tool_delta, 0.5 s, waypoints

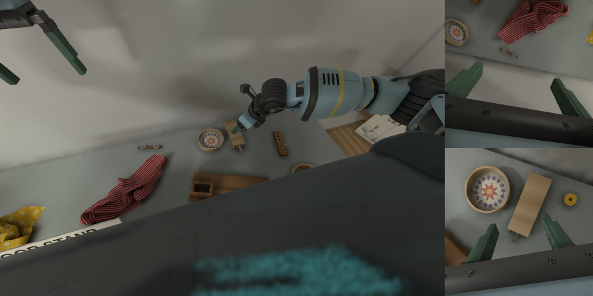R 73 453 400, -33 90 29, 65 -1 76, 69. L -346 162 282, 0 100 0, -96 0 -28, 110. Base. Head -16 57. Camera 578, 0 84 54, 100 0 0

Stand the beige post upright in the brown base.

R492513583467512560500 L500500500 B500500500
